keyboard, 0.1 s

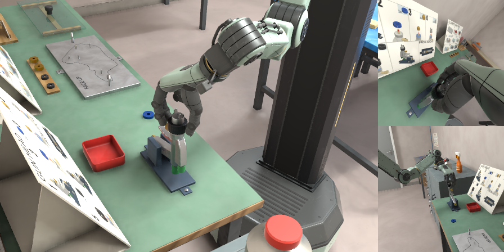R 4 574 786, 0 100 0, -80 0 60, 48, tips 20 22 149, 31 89 150, 8 89 150, -13 48 80. Base. Camera 747, 3 60 80, 100 -5 0

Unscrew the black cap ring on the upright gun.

> x8 thumb 0 3 0 index 0 -4 0 middle 0 -3 0
